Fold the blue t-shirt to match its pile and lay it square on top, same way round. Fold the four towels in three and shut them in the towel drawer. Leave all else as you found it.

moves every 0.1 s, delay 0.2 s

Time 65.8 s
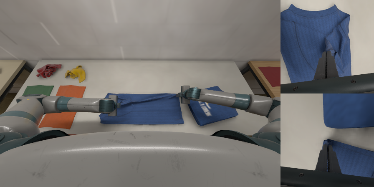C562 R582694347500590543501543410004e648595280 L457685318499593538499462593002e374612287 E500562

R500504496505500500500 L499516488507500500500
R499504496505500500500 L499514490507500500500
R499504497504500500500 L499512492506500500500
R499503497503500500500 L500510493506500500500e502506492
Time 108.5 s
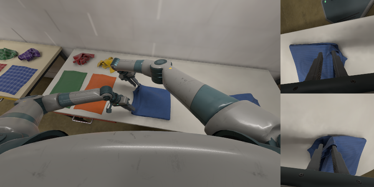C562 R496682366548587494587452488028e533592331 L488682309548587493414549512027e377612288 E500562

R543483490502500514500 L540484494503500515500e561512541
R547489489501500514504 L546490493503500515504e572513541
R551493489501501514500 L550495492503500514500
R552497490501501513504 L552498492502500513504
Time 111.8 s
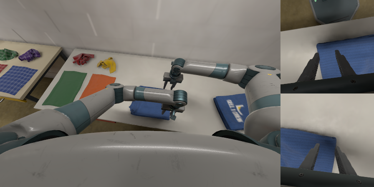C562 R558680356500600500599500486049e627586314 L550680302499600500401499514049e466620311 E500562

R511529496501500505500 L513529497501500504500
R507531497501500505500 L509531498501500503500e517503490
R502529498 L503529499
R499525499 L501524499
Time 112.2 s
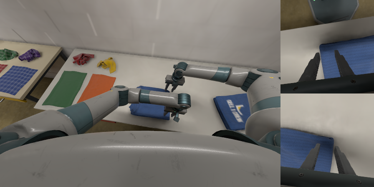C562 R562687355496600500599504486046e630588310 L555687301495600500401495514045e473621307 E500562

R498518500 L499518499
R499511499 L499512499
R500505498
L499502499
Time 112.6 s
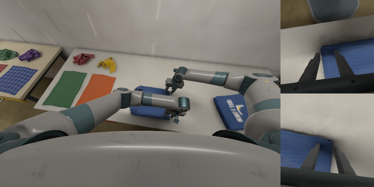C562 R563696355493600500599507486046e629592308 L556696301493600501401493514045e476622305 E500562

R500500499
hold
hold
hold
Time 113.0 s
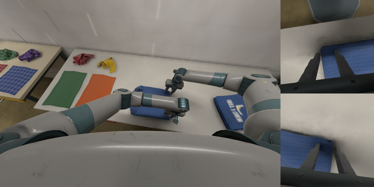C562 R563698355493600501599507486046e628593308 L556698301493600501401493514045e475623304 E500562

L499500499
R499500499 L499501499
R499501499 L499502499
L499503499
R499501499 L499503499
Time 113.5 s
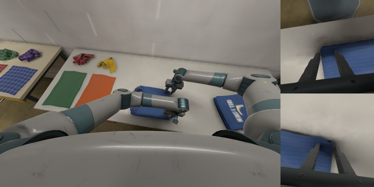C562 R563698355493600501599507486046e628593308 L556698301493600501401493514045e475623304 E500562

R499501499 L499503499
L499503499
R499501499 L499504499
hold
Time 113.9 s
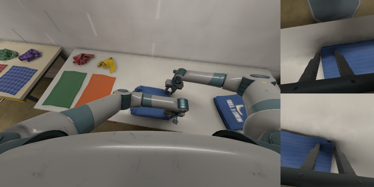C562 R563699355493600501599507486046e628594308 L556700301493600501401493514045e475623304 E500562

R499501499
hold
R499501499 L498502499500500500500
R499501499
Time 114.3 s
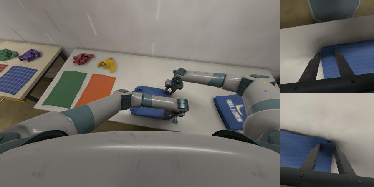C562 R563699355493600501599508486046e628594308 L556700301493600501401493514046e476623303 E500562

R499501499
R499501499 L499503499
hold
R500501499 L499502499
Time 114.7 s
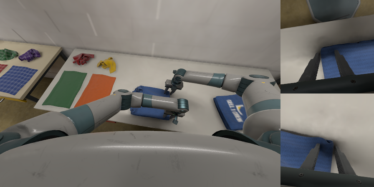C562 R563700355492600501599508486046e628594308 L556700301493600501401493514045e476623303 E500562

R500502499
R500502499500500499493 L498502500500500500493
R499501499
hold
R500501499
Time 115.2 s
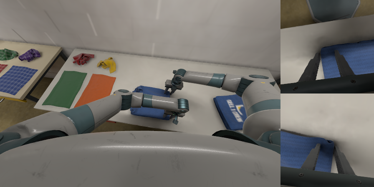C562 R563700355492600501599508486039e628594308 L556700301493600501401492514044e476623303 E500562

R500502499500500500493 L499502499500500499493
hold
hold
hold
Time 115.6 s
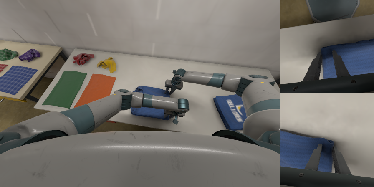C562 R563700355493600501599508486033e628594308 L556700301492600501401492514033e477623304 E500562

R500502499500500499495 L500503499499500499495
hold
hold
L499502499
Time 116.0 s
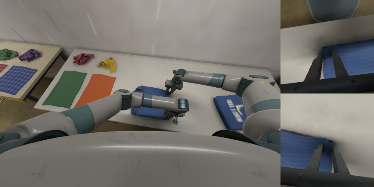C562 R563700355492600501599508486029e628594308 L556700301492600502401492515029e476623304 E500562

R500502499499500500493 L499502499500500499493
hold
hold
R500501499500500499500
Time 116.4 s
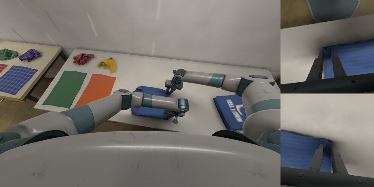C562 R563700355492600501599508486023e628594308 L556700301493600501401493515023e476623304 E500562

R500502499500500499494 L499503499500500500494
hold
R499502499 L499503499500500500490
L499502499500500499490
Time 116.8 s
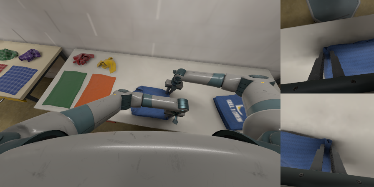C562 R563700355492600501599508486019e628594308 L556700301493600501401493515019e476623304 E500562

R499502499500500500493
hold
R499499500500500500493 L499499500500500500500
R500499500500500500493
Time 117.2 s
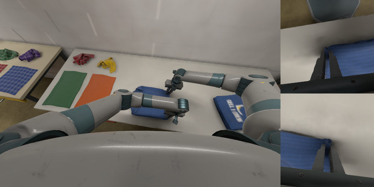C562 R563700355492600501599508486014e627594309 L556700301493600502401493515011e476623304 E500562

R500500500500500500505 L499500499500500500503
L499501499
hold
L498500499500500500497
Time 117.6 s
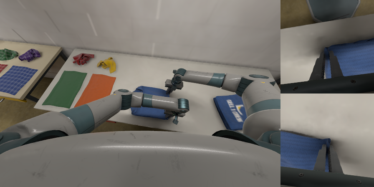C562 R563700355492600500599508486012e628594308 L556699301493600502401493515015e476623304 E500562

hold
hold
hold
hold
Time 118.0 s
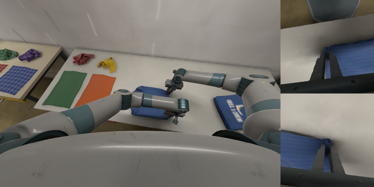C562 R563700355492600500599508486014e628594308 L556700301493600502401493515013e476623304 E500562

L499501499
R499501499
R499501499500500499493 L499502499500500500495
hold
R499501499
R499502499
L499503499
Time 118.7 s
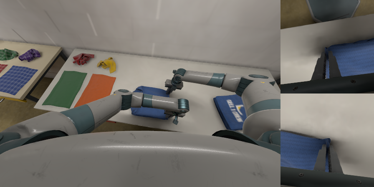C562 R563700355493600500599507486009e628594309 L556700301493600502401493515009e476623304 E500562

hold
L498502499500500500495
L498502499500500500495
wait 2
R500502499 L499502500
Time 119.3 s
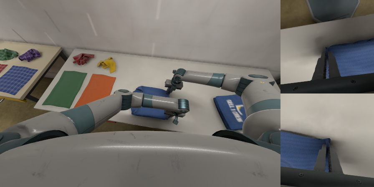C562 R562700355493600500599507486009e627594309 L556700301493600502401492515007e477623304 E500562

hold
hold
hold
hold
hold
hold
hold
hold
hold
hold
hold
hold
hold
hold
hold
hold
hold
hold
hold
hold
hold
L498503499
hold
L499502499
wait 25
R499500499
R499499499 L498500499499499499500
R499497499 L498498499
R499495499500500499500 L497495499499499498500
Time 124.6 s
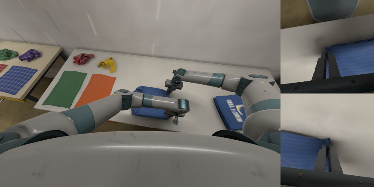C562 R563700355493600500599507486008e627594309 L556700301492600502401492515007e477623304 E500562

R499491499500499498500 L497492499500499498500
R498487499500499497500 L497489499500499497500
R498484499500499497500 L497485499500499497500
R498481499500499496500 L497482499500499496500
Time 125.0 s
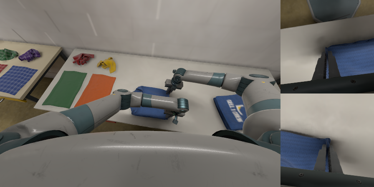C562 R562698355493600500599507486008e627594309 L555698301494600502401494514007e475623304 E500562

R498478499500499496500 L497478499499499496500
R498476499500499496500 L498476499499499496500
R498473499500499495500 L498473499499499496500
R499471499500499495500 L498470499500499495500
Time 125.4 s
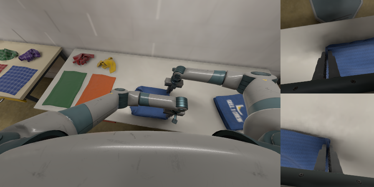C562 R562693355497600500599503487008e627591310 L555693301498600502401498513007e471623305 E500562

R499467499499498494500 L498468499500498495500e490493511
R499464499499498494500 L499465499499498494500
R499461499499498494500 L500462499499498494500
R500460499500498493500 L501460500499498494500
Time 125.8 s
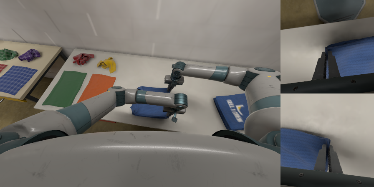C562 R562683355503600500599497489008e627587312 L554683301504600501401504512007e467622308 E500562

R501459499500498493500 L502459499499498493500
R502459499499498493500 L503459500499498494500
R502459499499498493500 L503459500499498494500
R502458500499498493500 L504459500500498494500e499481517
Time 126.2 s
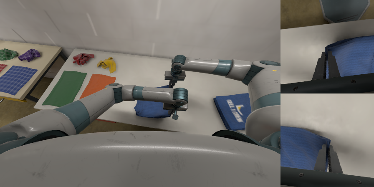C562 R562670355510599500599490491008e627581316 L555670301511599500401511509007e465620311 E500562

R502458500499498493500 L504459499500498493500e498475522
R503458500499499493500 L505459499500498493500e498475521
R504459499499499494500 L505459499499498493500e499477518
R504459499500498494500 L506459500499498494500e500472520
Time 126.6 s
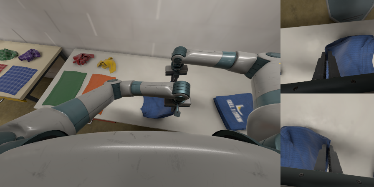C562 R563657355518598500598482493008e626574319 L557657301518598501402518507007e464615316 E500562

R506459499500498494500 L508459500499498494500e502472519
R506459500499498493500 L510459500499499494500
R507460501499499493500e496471509 L511460500499499494500e506478512
R508460501499498494500e496463509 L512460500499499494500e506470516
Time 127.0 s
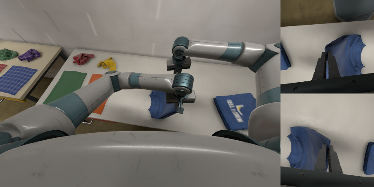C562 R565643355524597500597476495008e625566321 L559643302526597501403526504006e465606322 E500562

R509460501499498494500e497458507 L513461501499498494500e507469515
R509461500499498494500e497455506 L514461501499498494500
R509462500500499494500e495455504 L515462500499498494500e505486506
R509464500500499494500e495456503 L514464500499498494500e510485504
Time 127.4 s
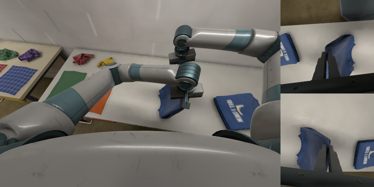C562 R568630356531595500595469498008e625555324 L563630302532595500405532503006e467596327 E500562

R509466500500499495500e496464501 L513467500500498494500e510485504
R509468501499499495500e496467500 L513469500500498495500e508477508
R508470501499499496500e496468499 L513470501500499495500e505471510
R508472501499499496500e496471498 L512472500500499496500e505473509
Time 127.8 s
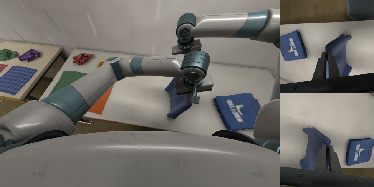C562 R571618356537593501593463499008e623540325 L568618303538592500408538500006e470591329 E500562

R507474500500499496500e497471497 L511474500500499496500
R507476500500499496500e496473497 L510477500499499496500
R506478499e496477497 L510479500
R505480499500499497500e498483497 L509481500500499497500
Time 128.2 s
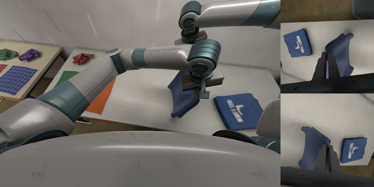C562 R575609357541591501591459500008e623530324 L573609304542591501409542499006e473582332 E500562

R505483500e498485497 L508482500500499497500
R505485500500499497500e497486498 L507484500
R504487500e496485498 L506487499500500498500
R502488500500500498500e495486499 L505489499500500498500
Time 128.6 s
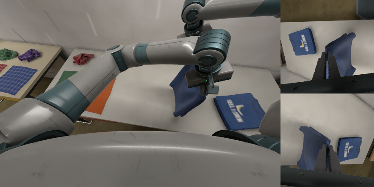C562 R577602357544590501590456501008e622522322 L576602304545589501411545498006e475578332 E500562

R502490499500500498500e497490499 L504490499
R501491499e498493499 L503492499500499498500
R501494498 L502494499
L501496499
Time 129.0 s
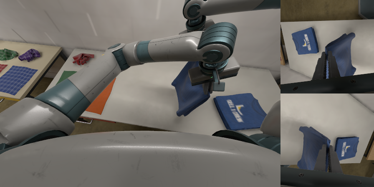C562 R578598358546589501589454502008e621517321 L578599304547588500412547497006e477577332 E500562

R500497499
hold
hold
hold
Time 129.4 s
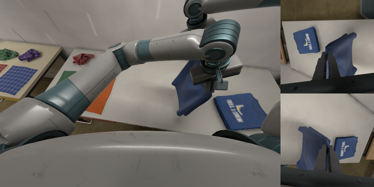C562 R579597358547588501588453502008e621516321 L579597304547588501412547497006e478576332 E500562

hold
hold
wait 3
B500499500
B499496500
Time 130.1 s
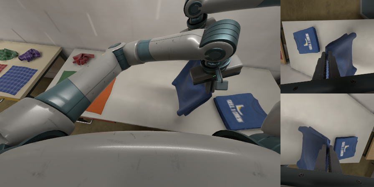C562 R579597358547588501588453502008e621516321 L579597304547588501412547497006e478576332 E500562

B499491500
B498486501
B497481501
B496476501
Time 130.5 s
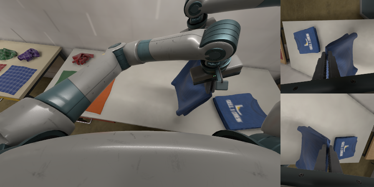C562 R580597358547588501588453502008e622516321 L580597304548588501412548497006e478576332 E500562

B495470501
B494466501
B494462502
B494458502
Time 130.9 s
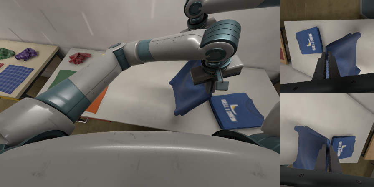C562 R580597358547588501588453502008e620516321 L580597304548588501412548497006e477576332 E500562

B493453502
B492450502
B491446502
B491443502
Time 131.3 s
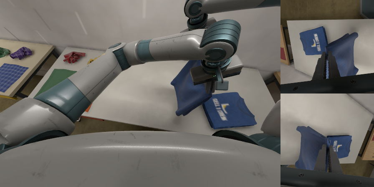C562 R579597358547588501588453502008e619516321 L580597304548588501412548497006e476576332 E500562

B491441502
B490439502
B490437503
B490436503
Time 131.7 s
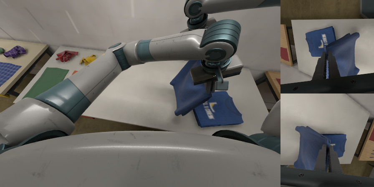C562 R579597358547588501588453502008e618516321 L580597304547588501412547497006e475576333 E500562

B490435503
B489434503
B489434503
B490434502
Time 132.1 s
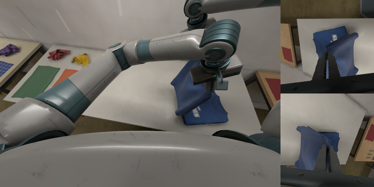C562 R579597358547588501588453502008e618516321 L579597304548588501412548497006e474576333 E500562

B490435502
B490436503
B490437503
B491439502
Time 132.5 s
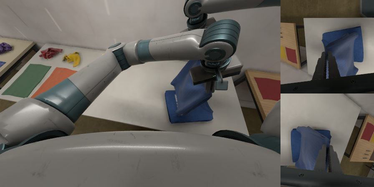C562 R579597358547588501588453502008e617516321 L579597305547588501412547497006e474576333 E500562

B491442502
B491445502
B491448502
B492451502
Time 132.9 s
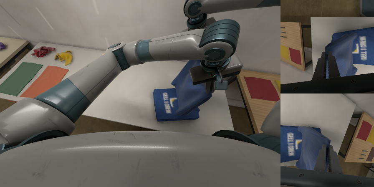C562 R579597358547588501588453502008e618516321 L579597305547588501412547497006e474576333 E500562

B493455502
B494459502
B494463502
B495468501
